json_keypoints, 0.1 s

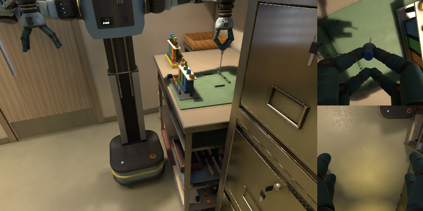R 303 -328 1209, 0 0 -100, 0 100 0, 112, tips 19 -66 131, 19 66 131, -19 66 131, -19 -66 131. L 348 504 1126, 6 -1 -100, -43 -90 -1, 6, tips 19 9 130, 19 -13 130, -19 -4 131, -19 6 131. Base. Camera 1253 -18 1402, -84 16 -52, 22 97 -6
{"right": {"points": [303.3, -328.2, 1329.3, 302.9, -394.2, 1209.4, 303.0, -262.5, 1209.2], "thumb": [18.6, -65.8, 131.2], "index": [18.6, 65.7, 131.2], "middle": [-18.6, 65.7, 131.2], "ring": [-18.6, -65.7, 131.2]}, "left": {"points": [341.4, 505.2, 1246.2, 342.5, 492.1, 1126.2, 353.7, 515.5, 1126.5], "thumb": [18.6, 9.2, 129.8], "index": [18.6, -12.9, 130.2], "middle": [-18.6, -4.3, 131.0], "ring": [-18.6, 5.9, 131.0]}, "base": [0.0, 0.0, 0.000]}

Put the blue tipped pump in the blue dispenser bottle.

{"right": {"points": [303.2, -328.3, 1329.3, 303.0, -394.2, 1209.3, 303.0, -262.5, 1209.3]}, "left": {"points": [323.6, 429.7, 1260.4, 319.0, 415.8, 1140.9, 335.9, 427.3, 1140.6], "thumb": [18.6, -2.6, 124.2], "index": [18.6, 7.3, 120.4], "middle": [-18.6, 17.8, 117.3], "ring": [-18.6, -15.2, 118.7]}, "base": [0.2, -0.1, 0.000]}
